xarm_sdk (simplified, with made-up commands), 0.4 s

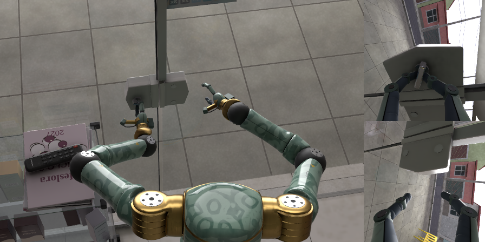R 534 26 1112, 72 53 -45, 36 27 90, 41, tips 0 -24 96, 0 28 96. L 520 238 1072, 98 18 -10, 14 -25 96, 1, tips 0 1 93, 0 -12 96. Camera -553 118 2676, 53 -1 -85, 2 -100 2
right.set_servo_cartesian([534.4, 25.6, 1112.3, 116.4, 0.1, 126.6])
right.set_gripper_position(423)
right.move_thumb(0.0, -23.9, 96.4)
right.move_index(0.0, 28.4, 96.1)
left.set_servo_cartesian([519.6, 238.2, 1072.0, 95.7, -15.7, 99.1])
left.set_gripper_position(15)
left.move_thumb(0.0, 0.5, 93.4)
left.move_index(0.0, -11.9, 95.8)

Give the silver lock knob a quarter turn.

right.set_servo_cartesian([505.8, -0.7, 1118.3, 116.4, 0.1, 126.6])
right.set_gripper_position(374)
right.move_thumb(0.0, -24.5, 96.1)
right.move_index(0.0, 23.7, 97.0)
left.set_servo_cartesian([518.4, 238.0, 1071.8, 95.9, 19.3, 102.6])
left.set_gripper_position(0)
left.move_thumb(0.0, -19.7, 76.2)
left.move_index(0.0, 23.7, 64.9)
